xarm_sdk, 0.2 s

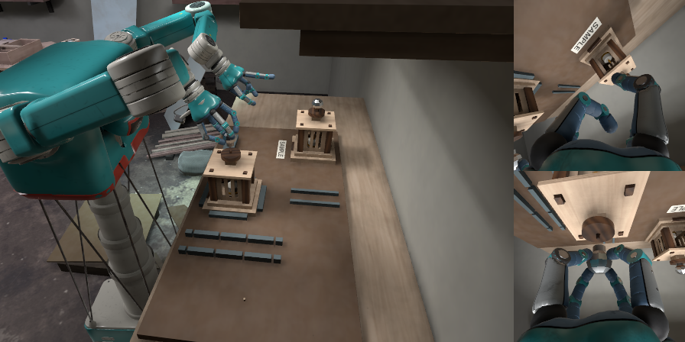R 417 -66 228, 60 -13 -79, 70 56 44, 30, tips 0 -22 122, 23 0 122, 0 21 122, -21 0 122. L 472 192 216, 70 -6 -71, 9 100 1, 50, tips 0 32 123, -17 0 79, 0 -32 123, -93 0 111. Camera 519 -827 671, -3 81 -59, 100 3 -1
right.set_servo_cartesian([417.2, -66.2, 227.7, 150.6, 25.4, 115.2])
right.set_gripper_position(202)
right.move_thumb(0.0, -22.4, 122.4)
right.move_index(22.9, 0.0, 122.2)
right.move_middle(0.0, 20.9, 122.0)
right.move_ring(-20.8, 0.0, 121.9)
left.set_servo_cartesian([471.7, 192.0, 216.0, 179.6, 44.8, 174.8])
left.set_gripper_position(336)
left.move_thumb(0.0, 31.7, 123.2)
left.move_index(-17.2, 0.0, 79.0)
left.move_middle(0.0, -31.6, 123.5)
left.move_ring(-93.3, 0.0, 111.2)

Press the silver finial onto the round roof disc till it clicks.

right.set_servo_cartesian([418.0, -67.1, 217.3, 150.4, 25.2, 115.3])
right.set_gripper_position(104)
right.move_thumb(0.0, 3.6, 107.4)
right.move_index(-11.1, -2.0, 100.2)
right.move_middle(2.0, -11.1, 102.0)
right.move_ring(10.2, -2.0, 101.9)
left.set_servo_cartesian([472.0, 191.3, 216.7, 179.5, 44.9, 174.8])
left.set_gripper_position(335)
left.move_thumb(0.0, 31.5, 123.2)
left.move_index(-17.2, 0.0, 79.2)
left.move_middle(0.0, -31.5, 123.5)
left.move_ring(-95.5, 0.0, 109.2)
